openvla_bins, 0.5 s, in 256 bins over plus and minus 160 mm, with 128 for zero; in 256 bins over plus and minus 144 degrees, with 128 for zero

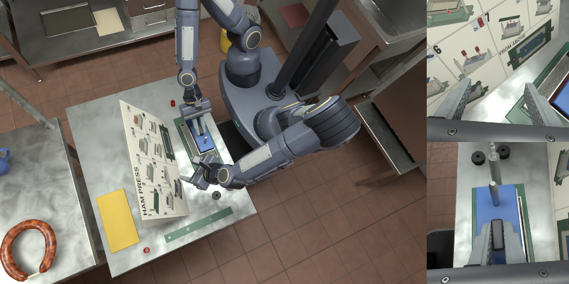R -50 -46 1047, 18 83 53, -91 34 -23, 14. L -86 95 941, -64 -3 77, 47 -80 36, 66. Base. Camera 1102, 10 -36 -93

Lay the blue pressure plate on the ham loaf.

127 128 129 128 128 128 18 128 128 128 128 128 128 153 128 128 128
